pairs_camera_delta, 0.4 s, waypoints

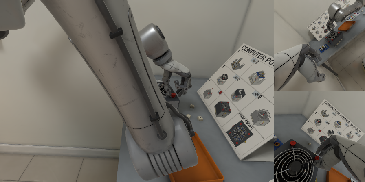R 142 4 659, -2 86 51, 99 -5 13, 22, tips 15 31 134, 26 70 135, 7 70 135, -11 44 71. L -234 -290 799, -6 86 50, -99 -10 5, 49, tips 13 -18 134, 25 -84 135, 6 -84 135, -11 -84 131. Base. Camera 438, 7 -86 -50

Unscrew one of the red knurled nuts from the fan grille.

R: position x=+0 y=+2 z=+2 rotation rx=+0.1 ry=-2.6 rz=-1.4 grip=-11 thumb thumb_x=+1 thumb_y=+5 thumb_z=+0 index index_x=+0 index_y=-5 index_z=+0 middle middle_x=+0 middle_y=-7 middle_z=+0 ring ring_x=+0 ring_y=+0 ring_z=+0 | L: position x=+0 y=+0 z=+1 grip=+1 thumb thumb_x=+0 thumb_y=+0 thumb_z=+0 index index_x=+0 index_y=+0 index_z=+0 middle middle_x=+0 middle_y=+0 middle_z=+0 ring ring_x=+0 ring_y=+0 ring_z=+0 | base forward=+0 left=+0 turn_left=+0.0
